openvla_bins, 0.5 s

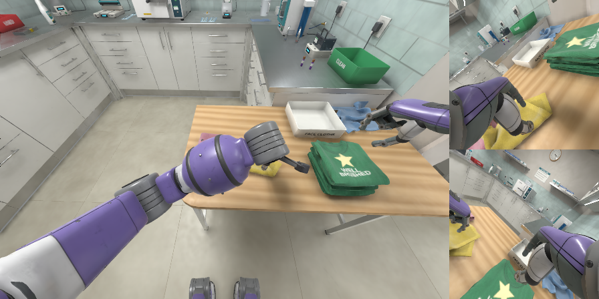R 386 -40 395, -7 42 91, -29 -88 38, 21, tips 15 22 124, 15 72 125, 6 43 74, -10 40 66. L 139 39 496, 1 62 79, -42 72 -56, 20, tips 15 -22 124, 15 -72 126, 6 -43 75, -10 -40 66. Base. Head 0 52. Camera 1309, 0 -62 -78

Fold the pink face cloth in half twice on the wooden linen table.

137 130 127 128 131 133 57 128 128 128 128 128 128 128 128 128 128 128 128 134 126 131 127 123 124 54 128 128 128 128 128 128 128 128 128 128 128 128 128 128 128 128 128
